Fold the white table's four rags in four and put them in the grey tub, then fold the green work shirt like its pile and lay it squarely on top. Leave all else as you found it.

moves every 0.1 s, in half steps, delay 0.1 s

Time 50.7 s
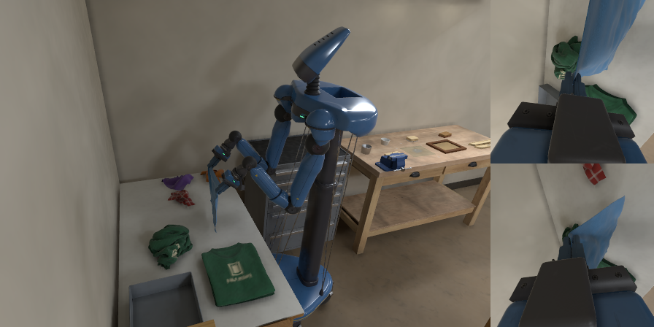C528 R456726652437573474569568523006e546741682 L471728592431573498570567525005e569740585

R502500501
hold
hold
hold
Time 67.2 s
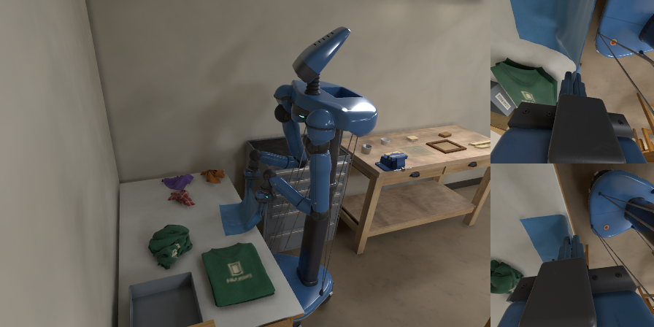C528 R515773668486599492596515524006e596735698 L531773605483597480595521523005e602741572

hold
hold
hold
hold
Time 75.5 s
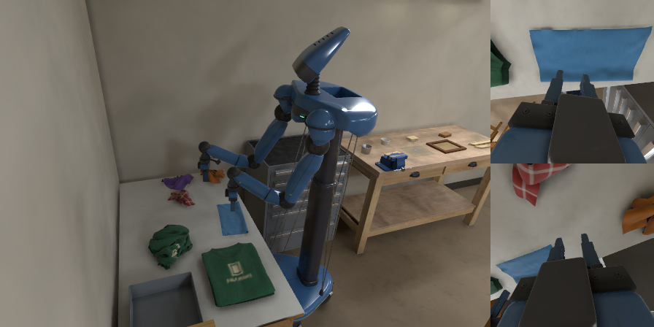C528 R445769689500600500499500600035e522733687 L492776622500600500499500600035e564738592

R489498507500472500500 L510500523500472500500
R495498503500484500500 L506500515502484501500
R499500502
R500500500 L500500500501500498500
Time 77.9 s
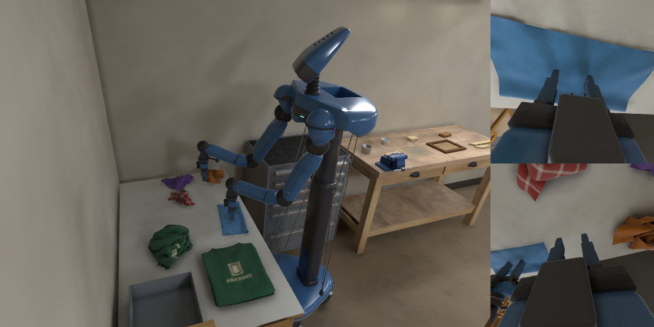C528 R443769690500600500480500598035e520732688 L489799631500600499481500598050e561737596

L500510500
L500510500
L500512500
L500512500
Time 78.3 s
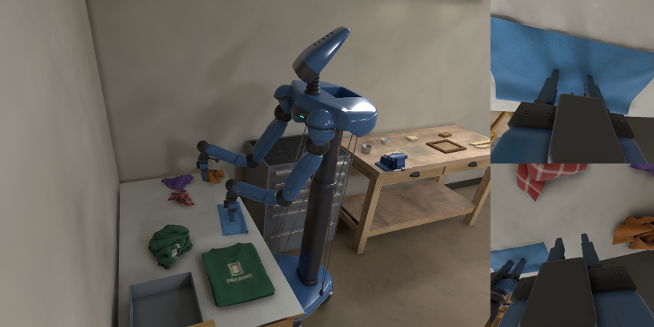C528 R443769690500600500480500598035e520732688 L489801631500600500481500598050e561737596

L500500500
hold
L500500500
hold
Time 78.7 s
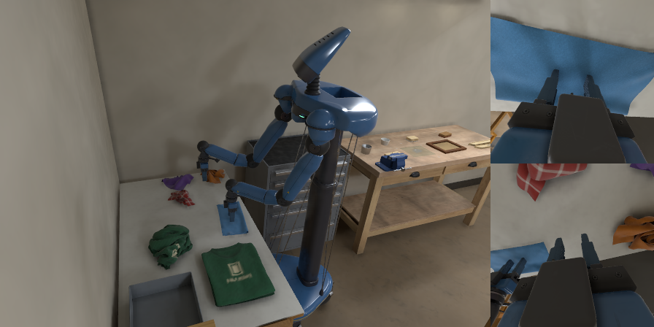C528 R443769690500600500480500598035e520732688 L489801631500600500481500598050e561737596

hold
hold
L502502501500500500490
L500502500500500500490
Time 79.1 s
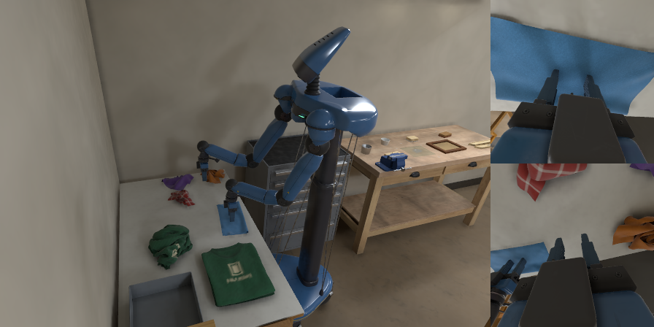C528 R443769690500600500480500598035e520732688 L489801631500600500481500598050e561737596

L500502500500500500490
L500504500
L500504500500500500490
L501504498500500500490
L501504498500500500490
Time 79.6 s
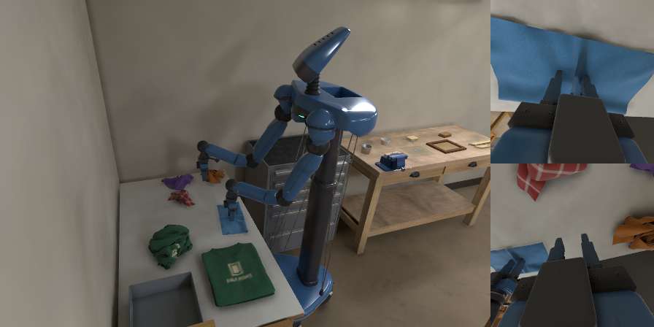C528 R443769691500600500480500598035e520732688 L489801631500600500481500598038e561737596

L501504498500500500490
L501504498500500500490
L501504498500500500490
L500504500500500500491
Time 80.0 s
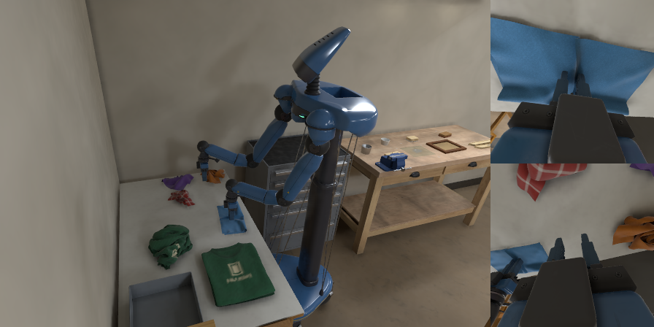C528 R443769690500600500480500598035e520732688 L489801631499600500481500598019e561737596

L502504501500500500494
L502504501500500500495
hold
hold
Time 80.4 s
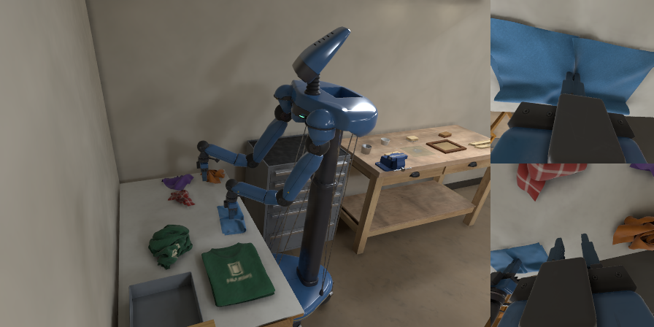C528 R443769690500600500480500598035e520732688 L489801631499600500481500598002e561737596

L501506498
hold
L501504498
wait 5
L501506498
hold
hold
L501504498
hold
hold
hold
hold
L501506498
hold
hold
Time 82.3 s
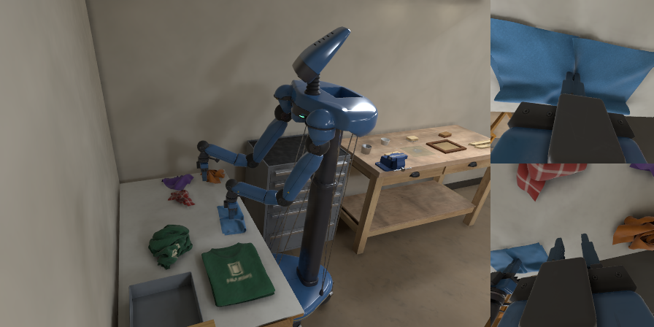C528 R443769691500600500480500598035e520732688 L489801631499600500481500598002e561737596

L501504498
hold
hold
hold
L501506498
hold
L501504498
hold
hold
hold
L501506498
hold
hold
L501504498
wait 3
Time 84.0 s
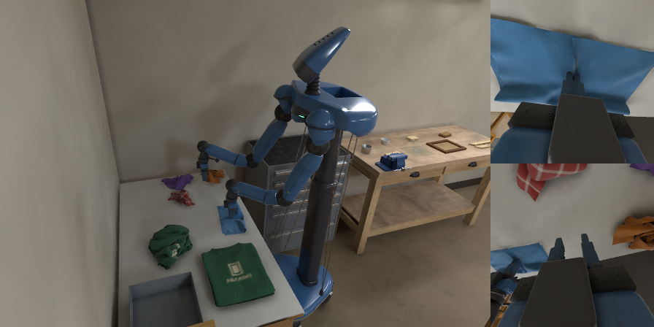C528 R443769691500600500480500598035e520732688 L489801631499600500481500598002e561737596

hold
L501506498
hold
hold
L501504498
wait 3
L501506498
hold
hold
L501484498
L501468498500500497500
L500458500
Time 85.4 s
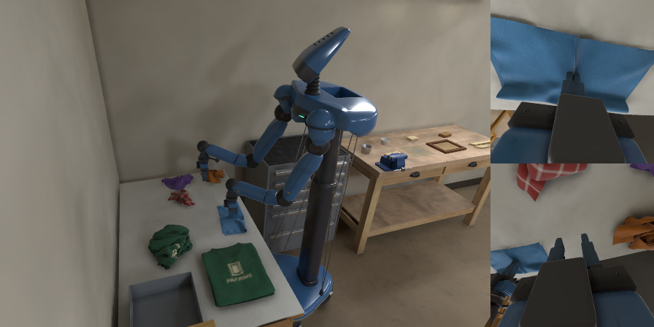C528 R443769690500600500480500598035e520732688 L489799631500600500481500598002e561737596

L500456500
L501456498
L501460498
L500476500
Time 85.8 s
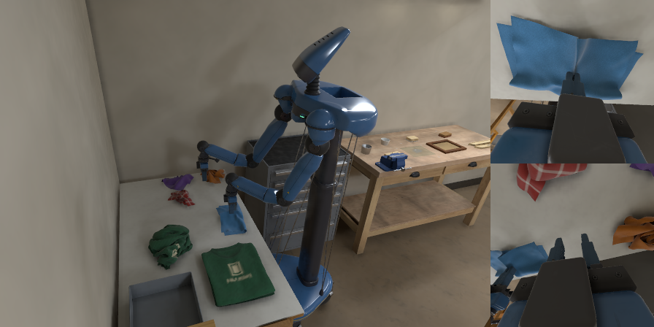C528 R443769690500600500480500598035e520732688 L489789631500600500481500598002e561737596

L500492500
hold
hold
hold
L502516501
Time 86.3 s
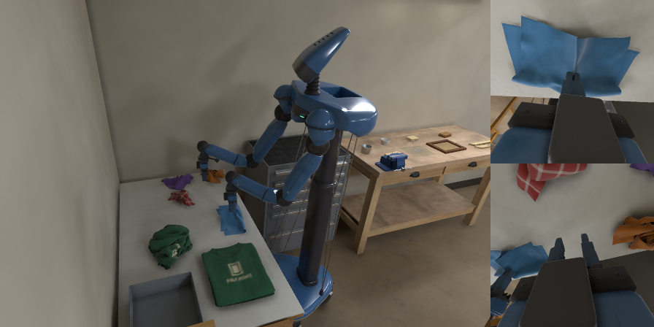C528 R443769690500600500480500598035e520732688 L489788631500600500481500598002e561737596

L503534503500498500500
L504540501
L503540500
L502540501
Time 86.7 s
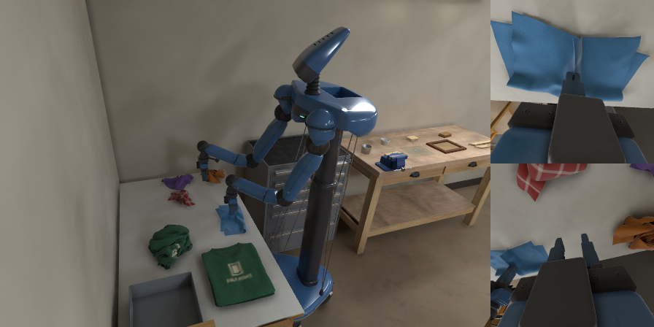C528 R443769690500600500480500598035e520732688 L490795631501600500480500598002e561737596

L503536503
L502522501
hold
hold
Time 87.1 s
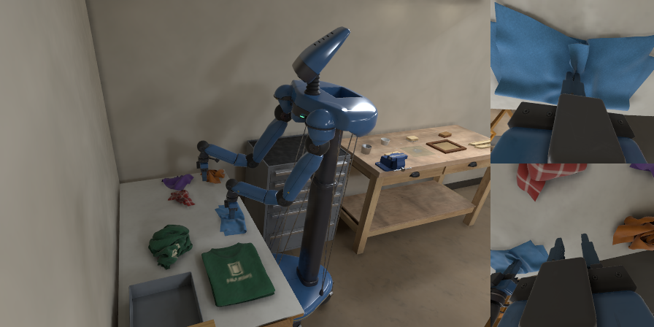C528 R443769690500600500480500598035e520732688 L490801631500600500480500598002e561737596

hold
L500500500500500500540
L500500500500500500540
L500500500500500500540
L500500500500500500540
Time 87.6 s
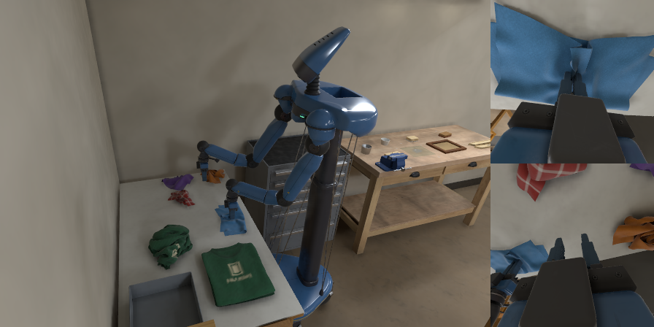C528 R443769690500600500480500598035e520732688 L490801631500600500480500598015e561737596

L500500500500500500540
L502500501500500500533
hold
L501498498
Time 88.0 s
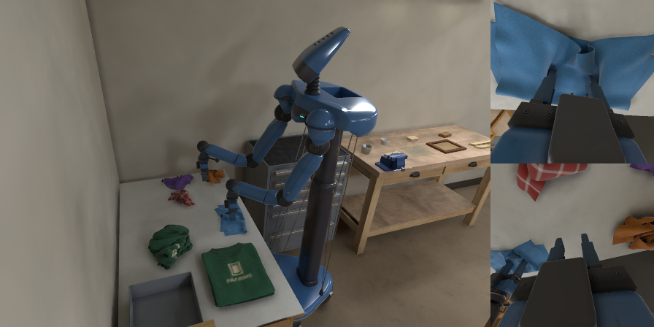C528 R443769690500600500480500598035e520732688 L490801632500600500480500598065e561737596

hold
L500500500
hold
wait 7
L504472501
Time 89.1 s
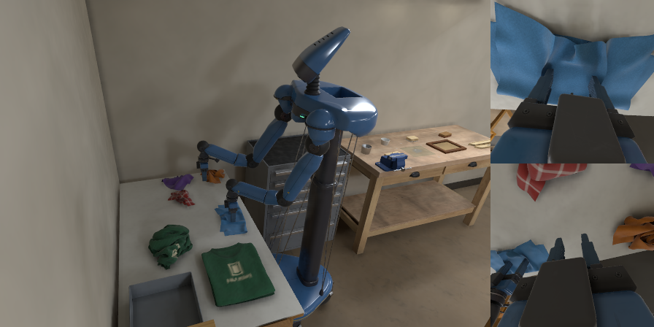C528 R443769690500600500480500598035e520732688 L490801631500600500480500598069e561737596

L508442499500502500500
L510432498
L511434493
L510436488500500500500
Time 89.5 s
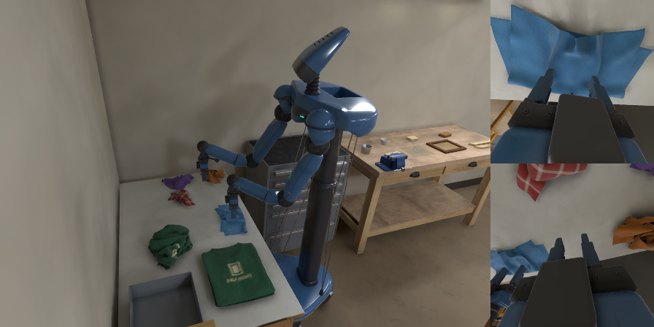C528 R443769690500600500480500598035e520732688 L492791631500600500481500598070e563737595

L508442483
L504464488
hold
hold
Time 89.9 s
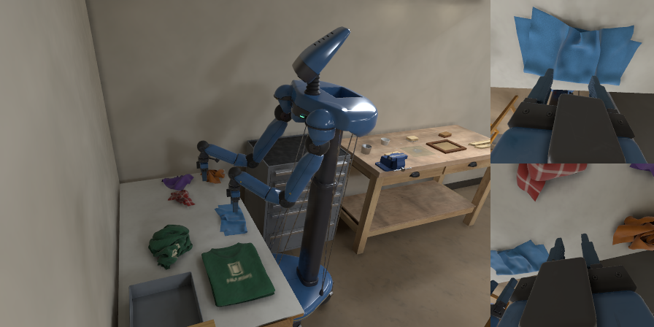C528 R443769690500600500480500598035e520732688 L493779629500600500481500598070e564738594

hold
R523502472500500500477 L494500482500500500460
R544504443 L486502466500500500460
R551508433 L486504460500500500460
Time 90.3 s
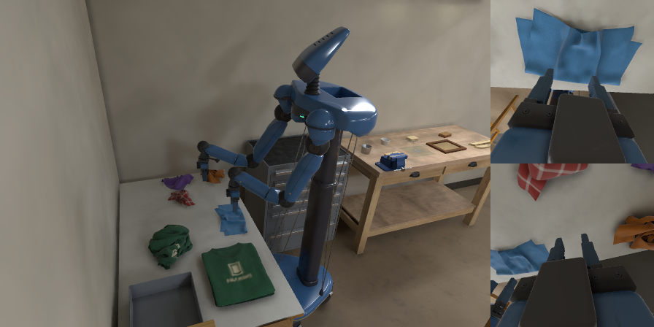C528 R444769688500600500480500598035e521733687 L493779627500600500481500598070e563738594

R547510435 L485504462500500500460
R542516442 L485508465500500500462
R538520446 L485510470
R536522449 L486512473
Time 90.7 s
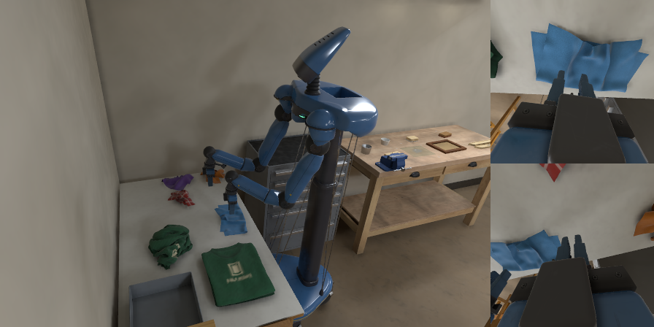C528 R455772674500600501480499598012e531737683 L489781619500600500481500598030e563738592

R536524452 L485512475
R534528455 L486514476
R530530457 L489516478
R527532460 L489518481
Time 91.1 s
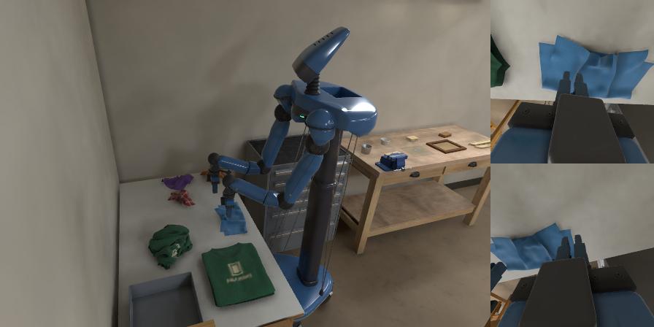C528 R463777663500600501480499598012e538739681 L486784613500600500481500598012e561738590

R525532463 L489520486
R521534468 L489520488
R517536470 L489522491
R514544473 L489530494
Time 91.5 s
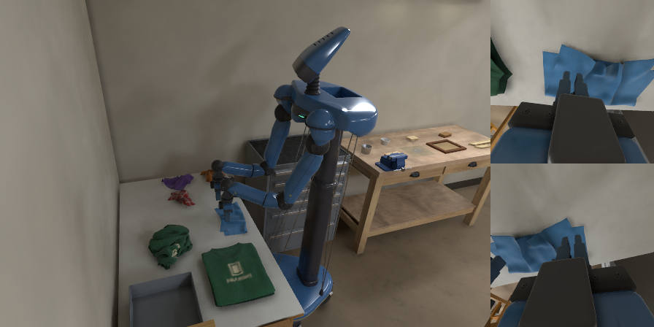C528 R468785655500600501480499598012e543740680 L484788609500600500481500598012e560737589

R515552476 L491540495500498500500
R511558480 L493550497
R508558483 L493550497
R505538491 L497532497
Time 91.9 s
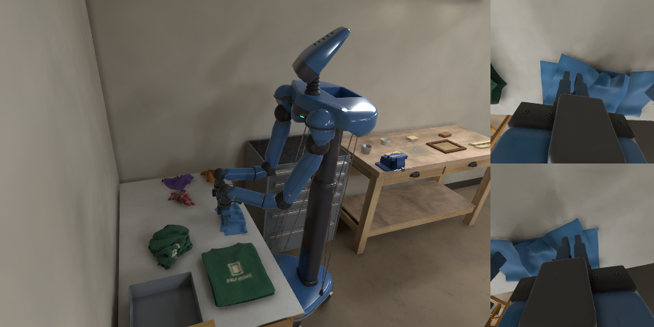C528 R471796650501600501480499598012e545740679 L481797608501600500480500598012e559737589

R501512496499500502500
hold
hold
hold
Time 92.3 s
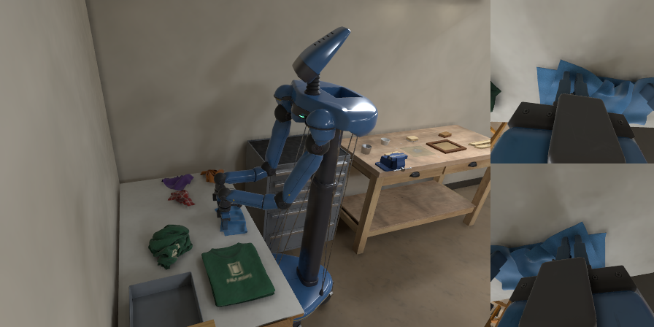C528 R472801648500600500480500598012e545740679 L481801608500600500480500598012e558737589

R501500508 L502500494
R503500515 L507500488
R506502518 L510500485
R506502518 L510500485
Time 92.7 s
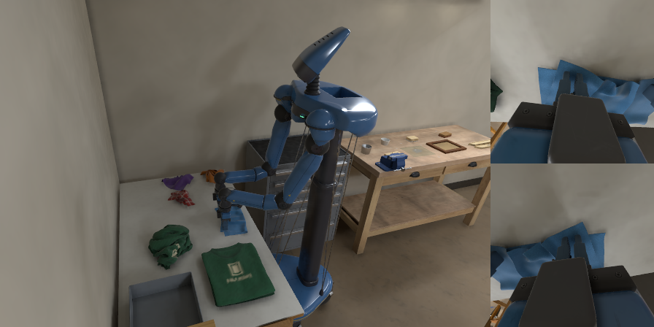C528 R472801650500600500480500598012e546741680 L481801607500600500480500598012e559737589

R503500518 L509502486499502502500
R503502518 L509502486
R503502518 L509500486498500499500
R503502518 L507502485
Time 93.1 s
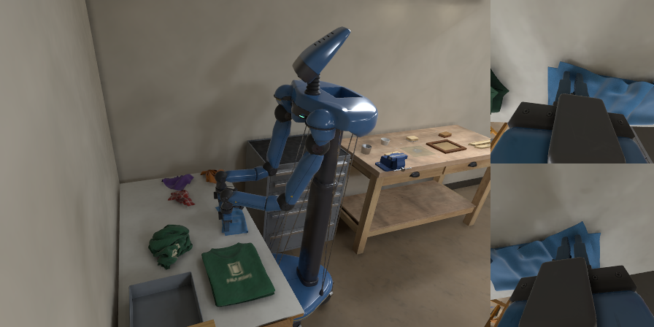C528 R473801653500600500480500598012e548741681 L484801604499600500481500598012e562738587

R505502517 L508502483
R506502518 L510500485
R505502519 L510502485
R503502518500502500500 L509502486
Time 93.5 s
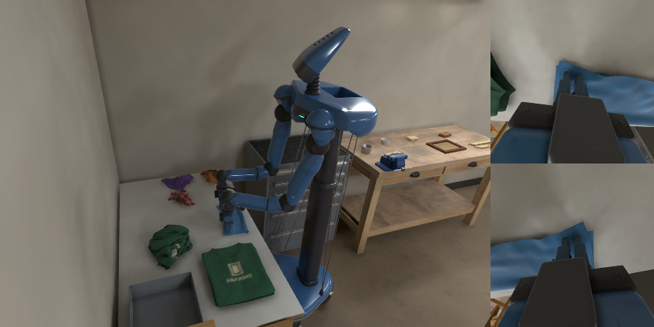C528 R474801657500600500480500598012e550741682 L485801600500600500481500598012e564739586

L505502491
R501502506
hold
hold
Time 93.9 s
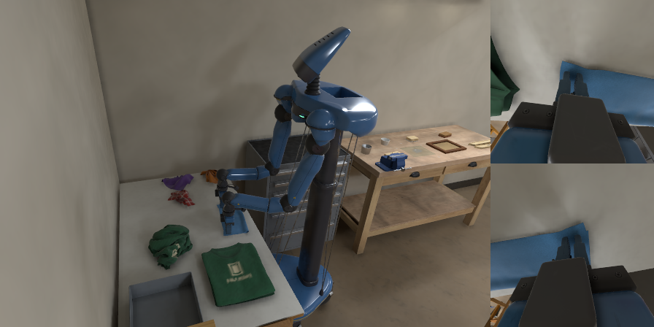C528 R474801659500600499481501598012e551742683 L486801599500600500481500598012e565739586

R502478501501500498500 L501476498
R503452503 L504452498
R503442503503500500500 L507446501
R507444503 L515452504
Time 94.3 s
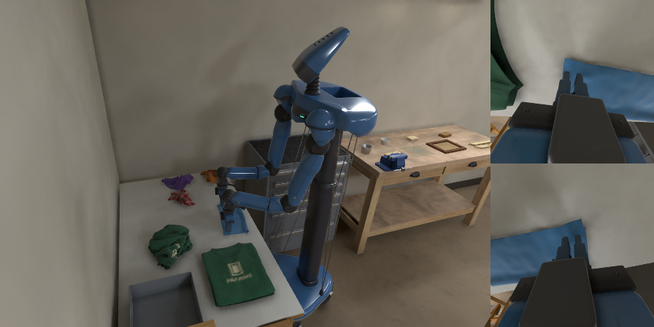C528 R474796660500600500481500598012e551742683 L487796598500600500481500598012e566739586

R515446504 L522456508
R521446506 L527460511
R526448506 L533466514
R528452507 L537472515
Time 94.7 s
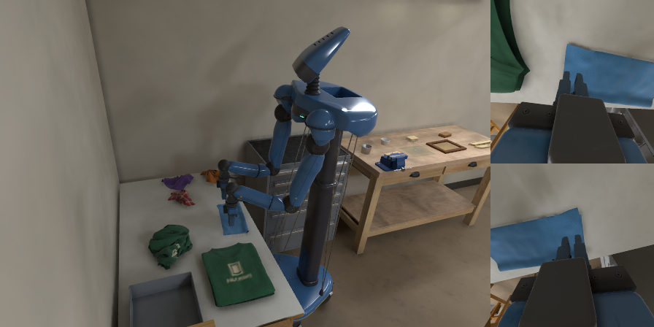C528 R477784661500600501481499598012e552742683 L491786600500600500481500598012e569740586

R519470505 L525482510
hold
hold
hold
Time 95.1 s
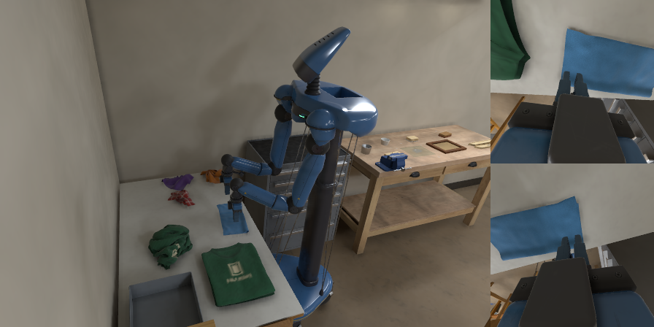C528 R481777662500600501481499598012e554742684 L497782602500600499481501598012e573741585

hold
hold
hold
hold
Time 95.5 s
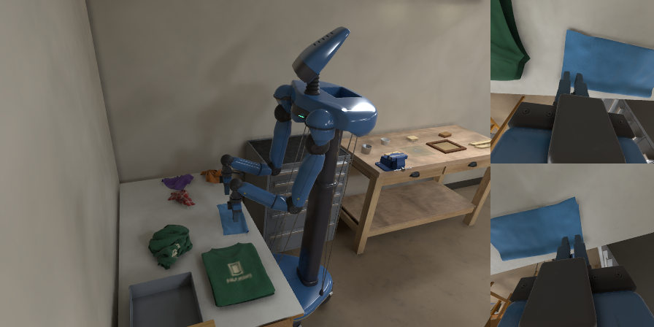C528 R481777662500600501481499598012e554742684 L496782602500600499481501598012e572741585

hold
hold
R502522504500498500538
R503546505
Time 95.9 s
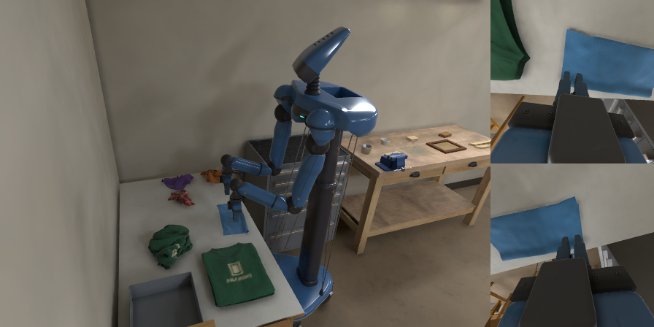C528 R481778662500600501481499598012e554742684 L496782602500600499481501598012e572741585

R504554508
R502552507499500502500
R502554504
R502554501
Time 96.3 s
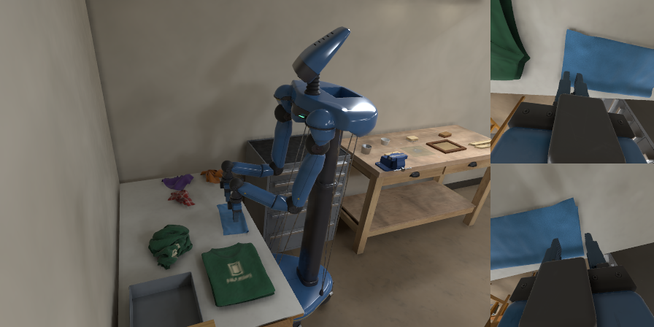C528 R482790663500600500480500598050e557742685 L496782602500600499481501598012e572741586

R502552501
R502548501
R500530500
hold
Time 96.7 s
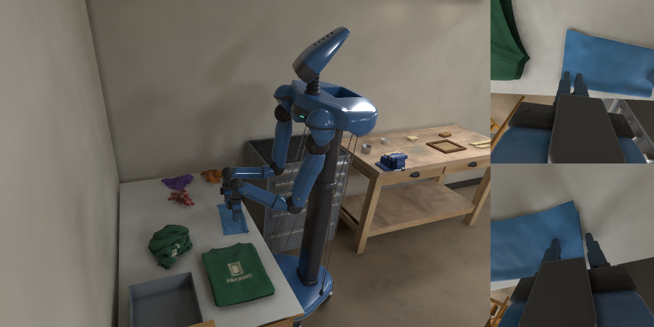C528 R482801663500600500480500598050e559742685 L496782602500600499481501598012e572741586

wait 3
R502502501
R502504501
R501504498
hold
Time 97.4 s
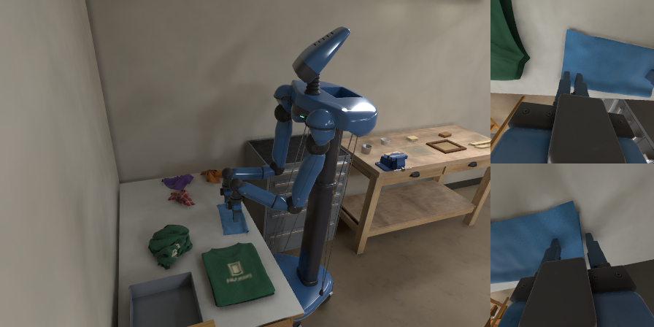C528 R482801663500600500480500598050e559742685 L496782602500600499481501598012e572741585

hold
R502506501
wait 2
R501504498501500498497
R501504496
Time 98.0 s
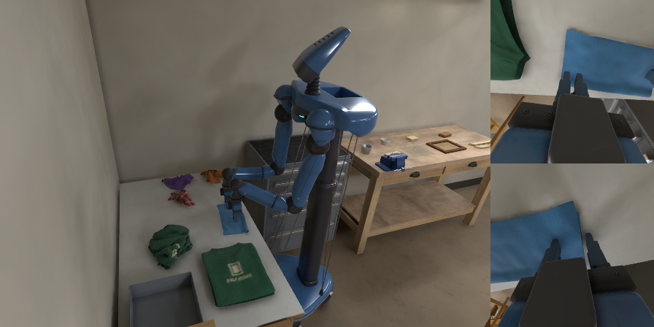C528 R482801663500600500480500598050e559742685 L496782602500600499481501598012e572741585

R502504494500500500500
R503504493500500500497
R503504493
R503504493501500498497
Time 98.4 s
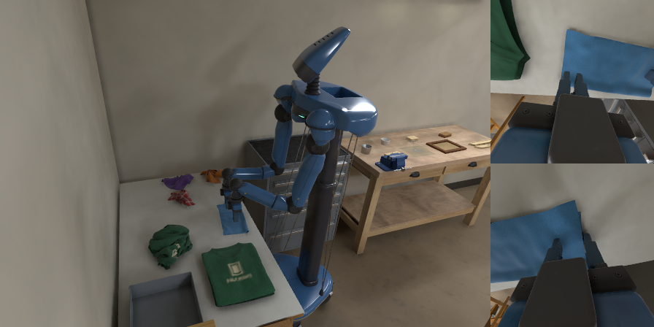C528 R482801662500600499480501598044e559742685 L496782602500600499481501598012e572741586

R502504491
R501506493502500501497
R501506493
R503504493500500500497
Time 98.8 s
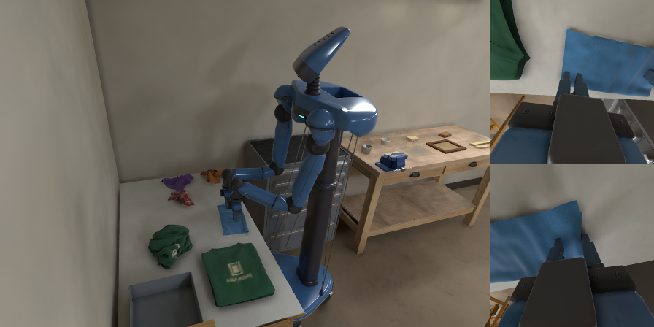C528 R482801660500600500480500598038e558742685 L496782602500600499481501598012e572741586

R502504494
R500504497501500498497
hold
R500506500500500500497
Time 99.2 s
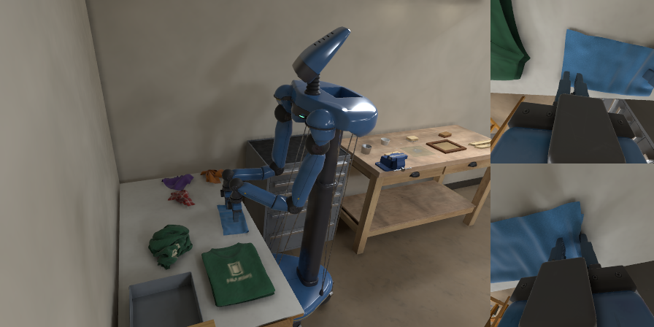C528 R483801659500600500480501598031e558742685 L496782602500600499481501598012e572741585

hold
R500504503502500501497
hold
R502504501501500498497
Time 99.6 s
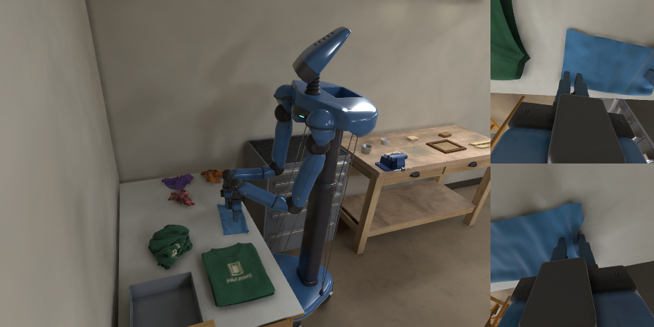C528 R483801659500600499480501598026e558742685 L496782602500600499481501598012e572741585

hold
R500504503500500500497
hold
R500504503503500500497
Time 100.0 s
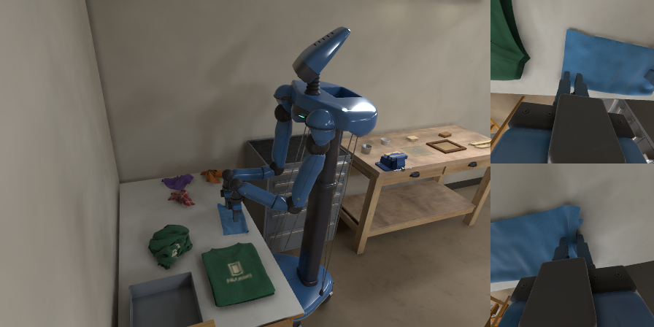C528 R483801659500600499480501598020e558742685 L496782602500600499481501598012e572741585

hold
R500504500500500500497
hold
R500504503500500500497
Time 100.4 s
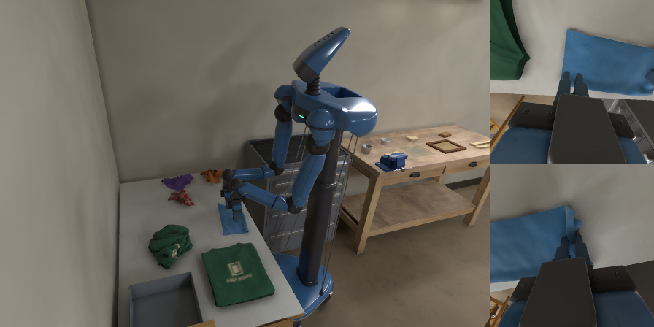C528 R483801659500600500480500598015e558742685 L496782602500600500481501598012e572741585

hold
R500504500501500498497
R500504500501500498494
R500504500500500500494
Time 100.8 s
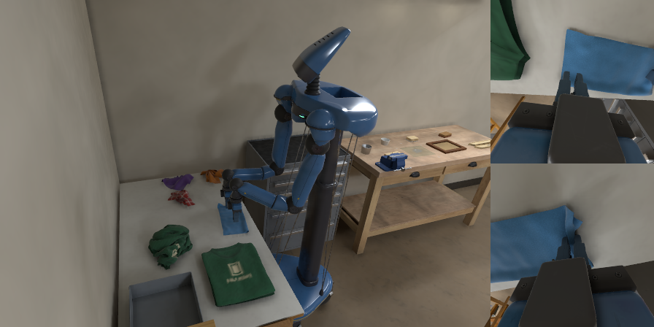C528 R483801659500600500480501598011e558742685 L496782602500600499481501598012e572741586

hold
hold
hold
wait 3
R501496498 L509494473
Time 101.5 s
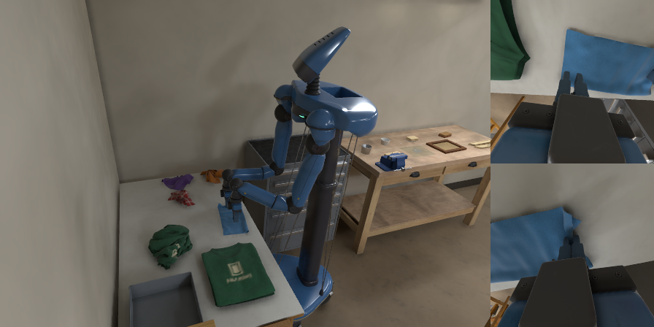C528 R483801659500600499480501598006e558742685 L496782602500600499481501598012e572741586

R502488494 L517488447
R502482491502502501490 L520486437
R501480493 L520486437
R502478494 L520486437
